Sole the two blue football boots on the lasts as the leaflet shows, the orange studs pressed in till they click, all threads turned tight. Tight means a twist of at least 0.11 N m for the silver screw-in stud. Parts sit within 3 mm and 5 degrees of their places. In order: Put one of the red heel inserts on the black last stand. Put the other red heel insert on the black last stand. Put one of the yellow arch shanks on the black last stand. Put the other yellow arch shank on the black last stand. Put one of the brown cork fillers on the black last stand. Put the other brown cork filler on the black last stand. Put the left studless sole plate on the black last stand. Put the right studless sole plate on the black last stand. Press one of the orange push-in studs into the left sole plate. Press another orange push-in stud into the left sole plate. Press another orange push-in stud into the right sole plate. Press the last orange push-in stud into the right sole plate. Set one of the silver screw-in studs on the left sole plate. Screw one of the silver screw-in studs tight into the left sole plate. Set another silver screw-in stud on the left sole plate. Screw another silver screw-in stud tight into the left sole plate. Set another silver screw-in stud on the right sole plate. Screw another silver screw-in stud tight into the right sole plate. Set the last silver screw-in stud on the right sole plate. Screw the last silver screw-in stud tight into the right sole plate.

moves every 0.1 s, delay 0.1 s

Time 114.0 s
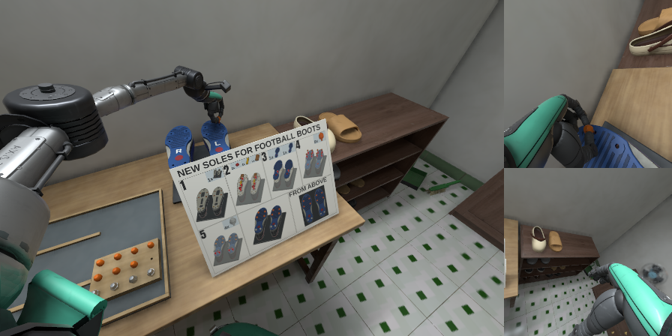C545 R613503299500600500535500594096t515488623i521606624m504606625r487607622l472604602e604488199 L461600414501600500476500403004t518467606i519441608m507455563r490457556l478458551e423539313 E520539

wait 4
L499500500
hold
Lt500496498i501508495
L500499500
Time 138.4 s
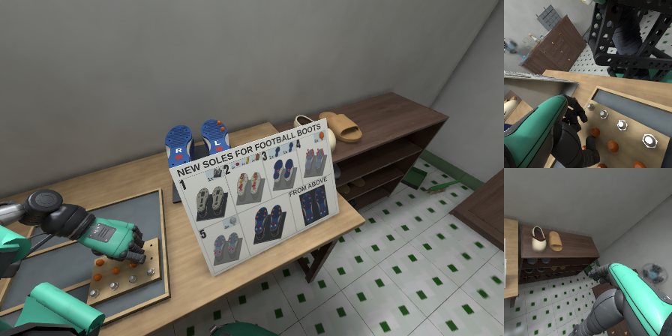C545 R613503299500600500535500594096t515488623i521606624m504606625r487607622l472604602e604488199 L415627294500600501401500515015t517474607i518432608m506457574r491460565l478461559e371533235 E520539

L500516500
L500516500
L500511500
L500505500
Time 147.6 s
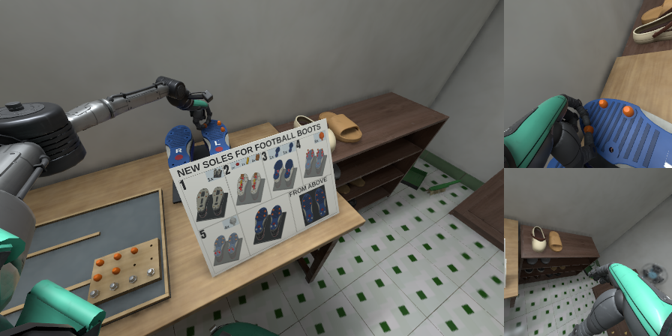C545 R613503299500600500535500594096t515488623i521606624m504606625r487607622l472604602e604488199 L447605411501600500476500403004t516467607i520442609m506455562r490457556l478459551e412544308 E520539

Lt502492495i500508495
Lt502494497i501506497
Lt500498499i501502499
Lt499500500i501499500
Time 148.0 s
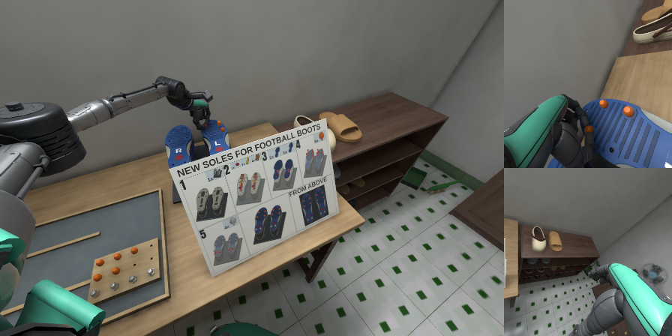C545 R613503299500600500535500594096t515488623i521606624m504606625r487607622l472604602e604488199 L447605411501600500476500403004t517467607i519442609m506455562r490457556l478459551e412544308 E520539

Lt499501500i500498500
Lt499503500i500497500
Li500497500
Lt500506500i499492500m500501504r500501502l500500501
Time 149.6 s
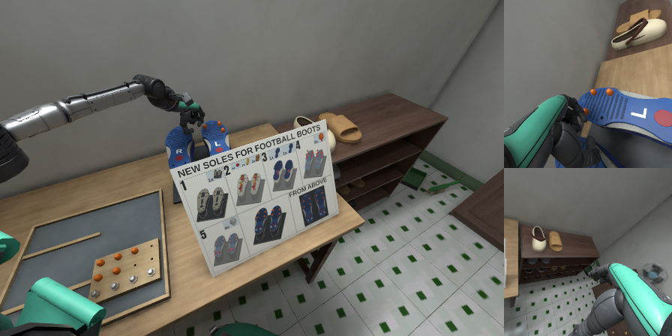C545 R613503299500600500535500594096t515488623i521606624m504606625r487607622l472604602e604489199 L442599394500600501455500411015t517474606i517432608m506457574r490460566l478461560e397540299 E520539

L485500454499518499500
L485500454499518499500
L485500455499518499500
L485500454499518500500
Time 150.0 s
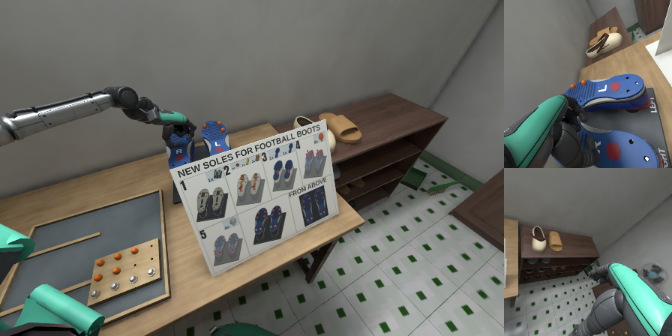C545 R613503299500600500535500594096t515488623i521606624m504606625r487607622l472604602e604489199 L435599375500600501433501425015t517474606i517432608m506457574r490460566l478461560e384539284 E520539

L485500454499519500500
L485500455499519500500
L485501456499518499500e487495469
L486501457499518499500e489497470
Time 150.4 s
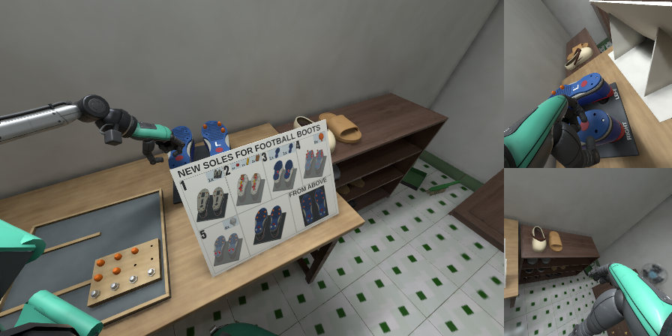C545 R613503299500600500535500594096t515488623i521606624m504606625r487607622l472604602e604489199 L429599356500600501416500446015t517474606i517432608m506457574r490460566l478461560e376536271 E520539

L487503459499518500500e492498473
L487506461499518500500
L486513458499517500500
L485518454499516500500
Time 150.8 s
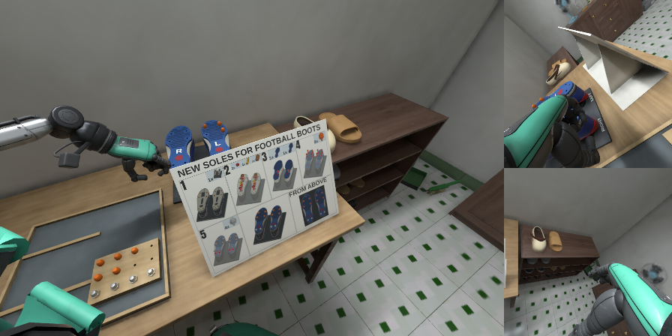C545 R613503299500600500535500594096t515488623i521606624m504606625r487607622l472604602e604488199 L423601338500600501405500469015t517474606i517432608m506457574r490460566l478461560e373534258 E520539

L484523454499516500500
L485526455499517500500
L486528456499518500500
L486528458500517500500e500500484
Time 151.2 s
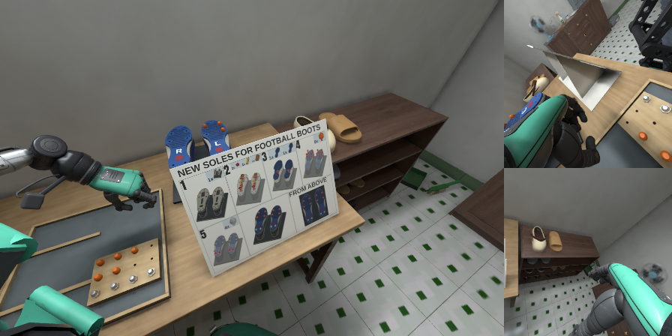C545 R613503299500600500535500594096t515488623i521606624m504606625r487607622l472604602e604488199 L417611319500600501400500493015t517474606i517432608m506457574r490460566l478461560e371532247 E520539

L488527463500515499500e500502488
L490526470499513500500
L493524482
L497521492
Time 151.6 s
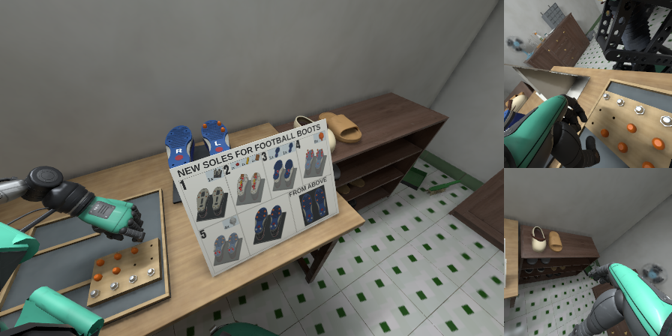C545 R613503299500600500535500594096t515488623i521606624m504606625r487607622l472604602e604488199 L412623304500600501401500514015t517474606i517432608m506457574r490460566l478461560e371532242 E520539

L499512498500501500500
hold
hold
hold
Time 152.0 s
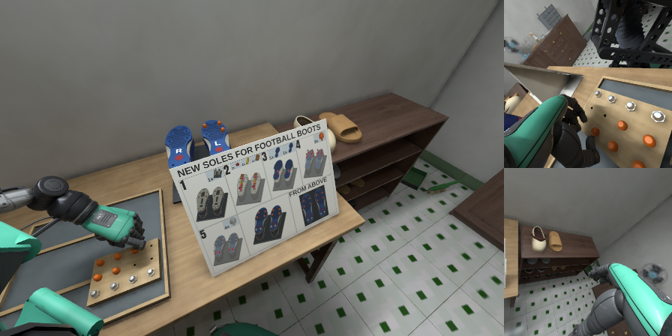C545 R613503299500600500535500594096t515488623i521606624m504606625r487607622l472604602e604488199 L411627303500600501401500515015t517474606i517432608m506457574r490460566l478461560e371532244 E520539

L500508500
L500517500
L500517500
L500511500
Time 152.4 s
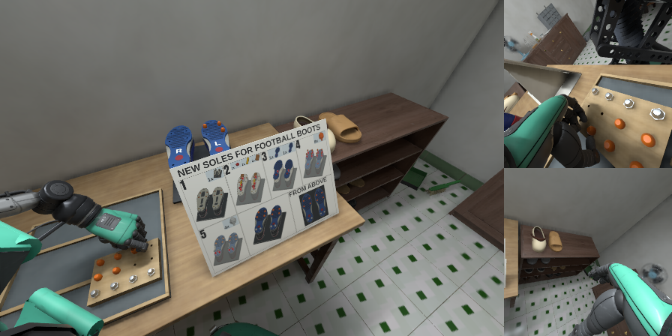C545 R613503299500600500535500594096t515488623i521606624m504606625r487607622l472604602e604488199 L412632303500600500401500515015t517474606i517432608m506457574r490460566l478461560e371533246 E520539

hold
L500501500
L500500500
Lt500495500i500505500
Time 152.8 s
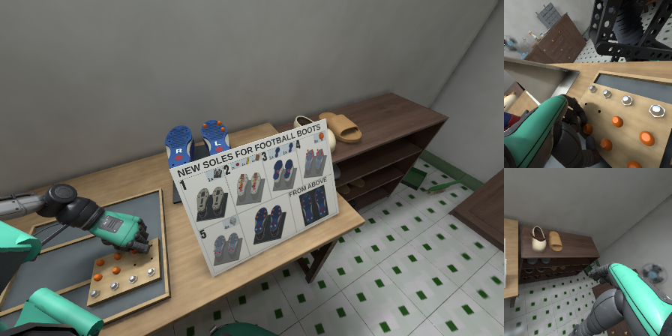C545 R613503299500600500535500594096t515488623i521606624m504606625r487607622l472604602e604488199 L412634303500600501401500515015t517474606i517432608m506457574r490460566l478461560e371534248 E520539

hold
Li501505500
Li501505500
Lt500499500i500505500
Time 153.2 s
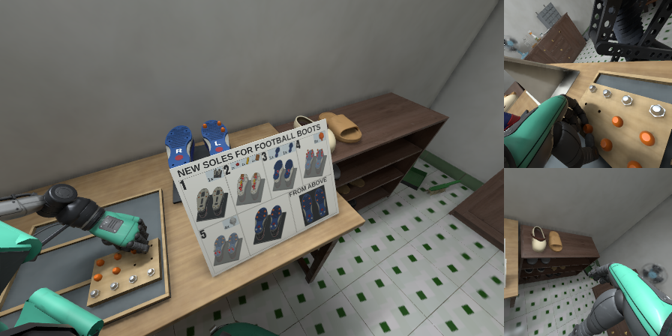C545 R613503299500600500535500594096t515488623i521606624m504606625r487607622l472604602e604488199 L412634303500600501401500515008t517470607i518437608m506457574r490460566l478461560e371534248 E520539

Lt500498500i500505500
Lt501497500i500500499
Lt500500499i500501499
Lt501498498i501504498m500500499r500500499l501500499
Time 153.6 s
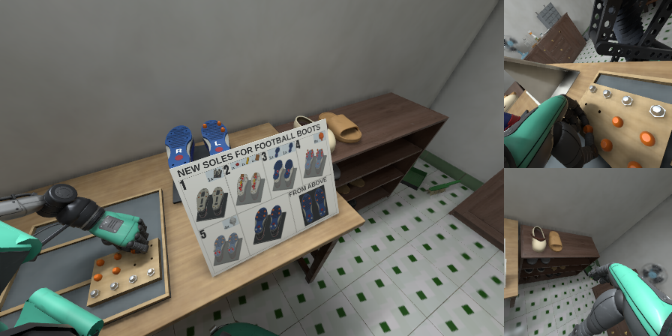C545 R613503299500600500535500594096t515488623i521606624m504606625r487607622l472604602e604488199 L412634303500600501401500515005t517468607i518440608m506457574r490460566l478461560e371534248 E520539

Lt500496497i501507497m500500497r500500497l501500497
L500497500t501495498
L500493500t500495498i501507497m500500497r500500497
L500490500m500500497r500500497l501499497
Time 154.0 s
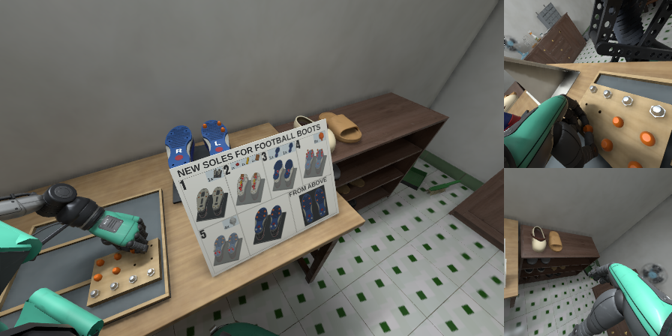C545 R613503299500600500535500594096t515488623i521606624m504606625r487607622l472604602e604488199 L412633303500600501401500515004t518467606i518441608m506457572r490460563l479461557e371534248 E520539

L500488500m500500497
L500484500m500500497r500500497
L501479501m500500497r500499497l500500498
L503476506500498500500
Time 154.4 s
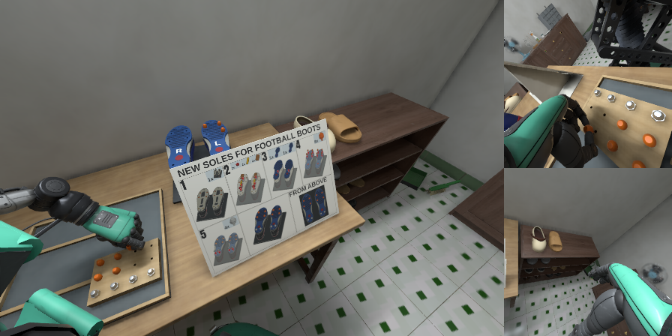C545 R613503299500600500535500594096t515488623i521606624m504606625r487607622l472604602e604488199 L412627303500600501401500515003t518467606i518441608m506457568r490460560l479460554e371532245 E520539

L505476514500496500500m500500497r500499497l500500498
L509475523500493500500
L513472533500490500500
L516470539499489500500m500499498r500499499l500499499e500506516
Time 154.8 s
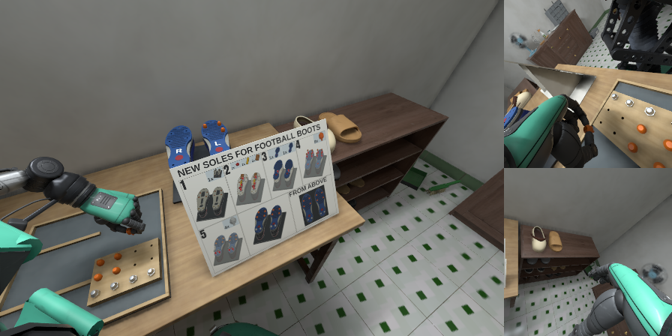C545 R613503299500600500535500594096t515488623i521606624m504606625r487607622l472604602e604488199 L414616311500600501400499507003t518467606i518441608m506457565r490459557l479460552e371531243 E520539

L517468540500489499500
L517469541500489499500
L516471542500488500500i502508496m500499499r499498499l500499499
L517476544501488500500
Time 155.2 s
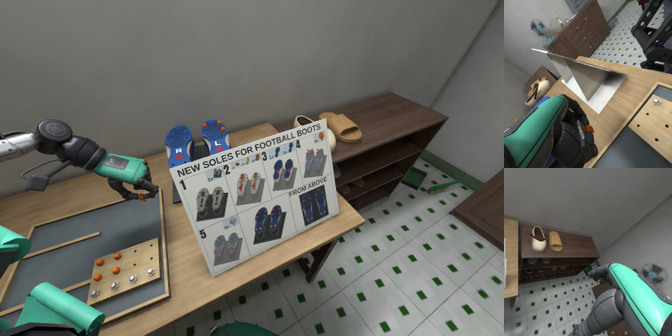C545 R613503299500600500535500594096t515488623i521606624m504606625r487607622l472604602e604488199 L422603328501600500400501490004t518467606i518441608m506456563r490458556l478459551e371533252 E520539

L518481546501487500500
L520488548500486500500
L520494549500485500500
L520498550501485500500
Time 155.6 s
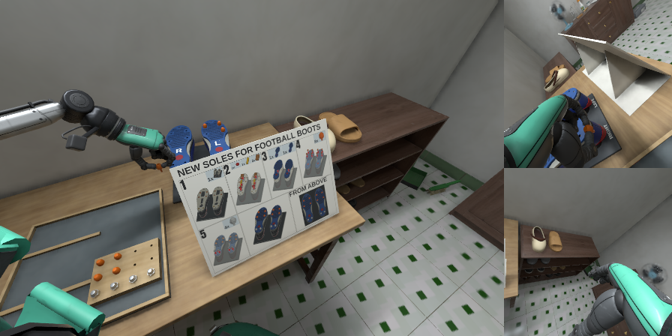C545 R613503299500600500535500594096t515488623i521606624m504606625r487607622l472604602e604488199 L430595348501600499404501471004t518467606i519441608m506455562r490457556l478458551e375535266 E520539

L520499550501486501500
L520500550501486501500
L519501550501485500500e523503536
L519501550501485500500
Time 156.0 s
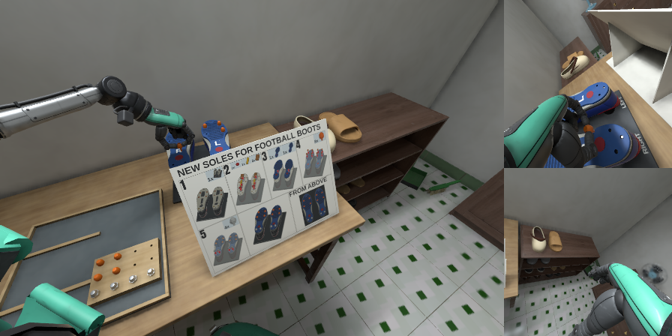C545 R613503299500600500535500594096t515488623i521606624m504606625r487607622l472604602e604488199 L438595370501600499413500451004t518467606i519441608m506455562r490457556l478458551e382538282 E520539

L519499550502486501500
L519502547502486501500
L517505543501486501500
L513509535501489501500
